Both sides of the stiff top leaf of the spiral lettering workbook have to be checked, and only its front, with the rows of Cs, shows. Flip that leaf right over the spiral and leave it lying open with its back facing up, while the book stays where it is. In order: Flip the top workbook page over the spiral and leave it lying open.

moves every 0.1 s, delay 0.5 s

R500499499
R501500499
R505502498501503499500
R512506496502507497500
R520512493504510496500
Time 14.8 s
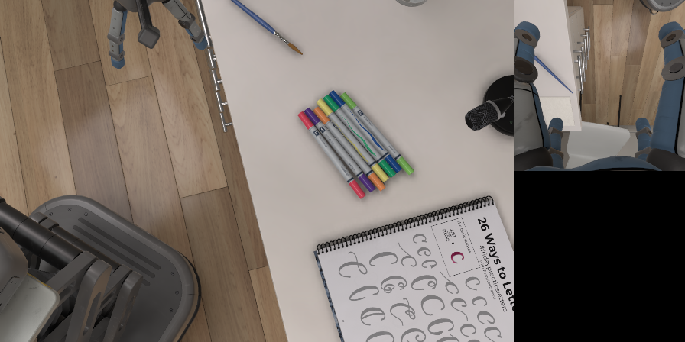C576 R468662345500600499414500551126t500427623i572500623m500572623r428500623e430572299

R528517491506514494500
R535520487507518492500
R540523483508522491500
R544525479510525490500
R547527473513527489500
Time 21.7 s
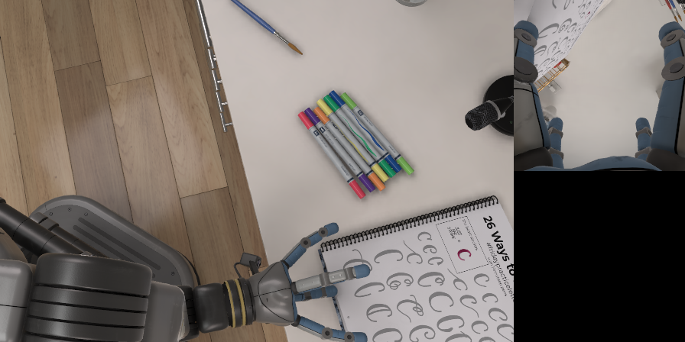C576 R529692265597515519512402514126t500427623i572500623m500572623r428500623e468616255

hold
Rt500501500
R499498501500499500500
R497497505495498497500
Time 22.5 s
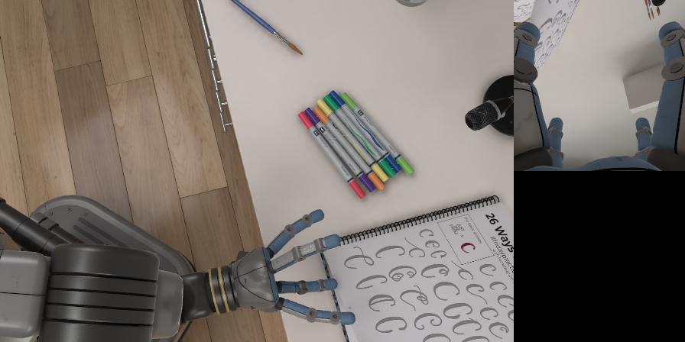C576 R525690270598498522492405530126t500428623i572500623m500572623r428500623e469622258

R494499517484496493500
R495499517484497495500t500500501
R496500518484497496500
R496501519483497497500
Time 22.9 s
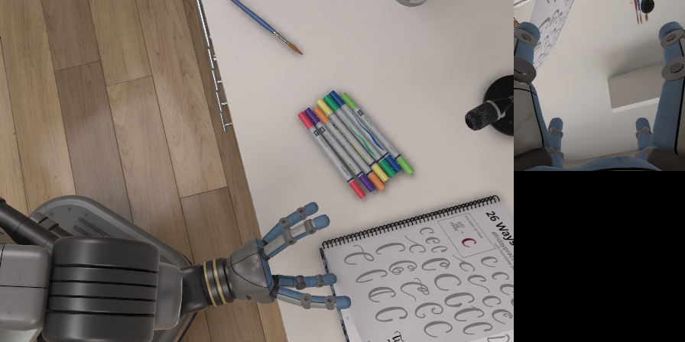C576 R523688275596494526483412544126t500428623i572500623m500572623r428500623e469623259

R496503519483497498500t500501500
R496504519483497499500
R497505519484498499500
R497505519486499498500
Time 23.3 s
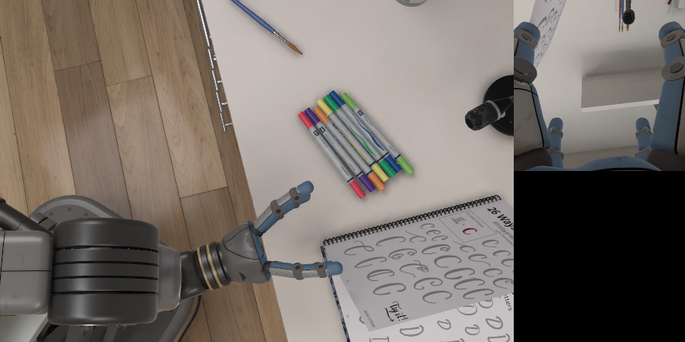C576 R520688282594493532473427562126t500427623i572500623m500572623r428500623e469624263

R497505519489500498500
R498505518492502499500
R499506517493503499500
R500506515494503500500
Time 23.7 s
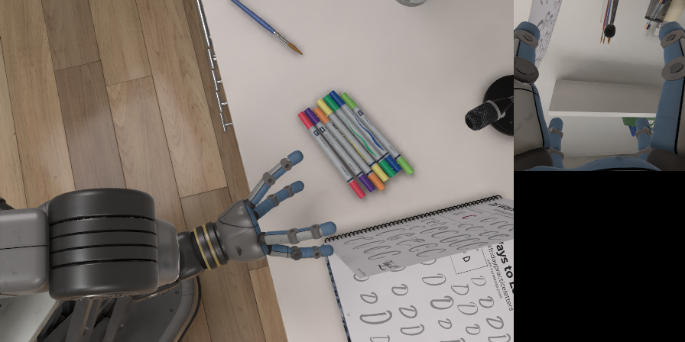C576 R518690291593500537469446578126t500428623i572500623m500572623r428500623e469623269

R501505513496503500500
R500502506497503500500
R499499499498502500500t500499500
R496495494497502499500
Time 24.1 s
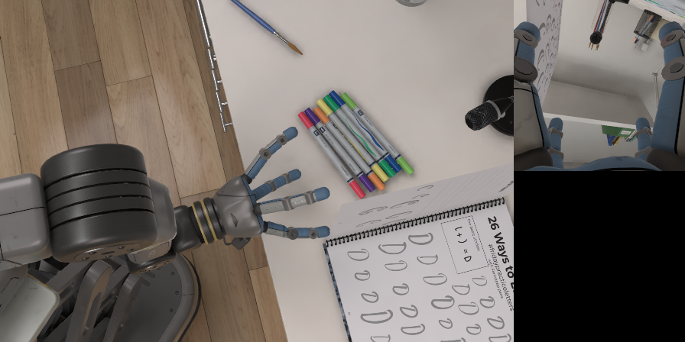C576 R518693299594503535469459586126t500428623i572500623m500572623r428500623e467623278

R495494492496503498500
R497493492495503498500
R501493492494503498500
R506493493494503498500
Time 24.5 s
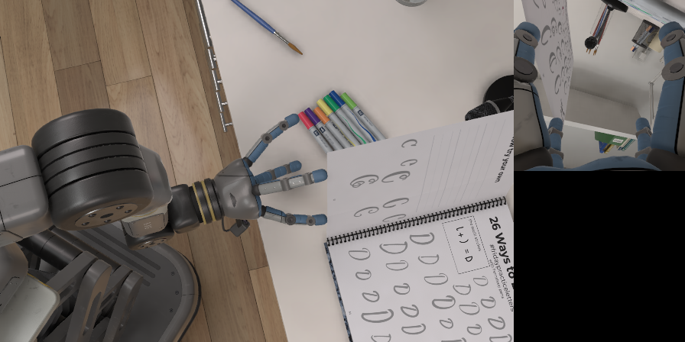C576 R518695303595506531473465590126t500428623i572500623m500572623r427500623e465624286

R510494495495503499500t500501500
R514495497497503499500
R517496499498502499500
R516497501
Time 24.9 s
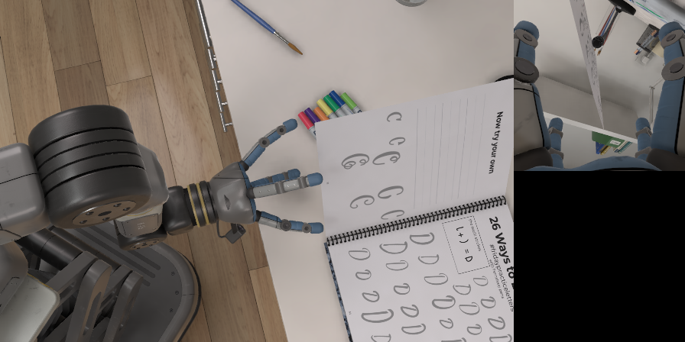C576 R516693300596505527476472593126t500427623i572500623m500572623r427500623e465622286

R513498502
R507499501
R502499500
hold
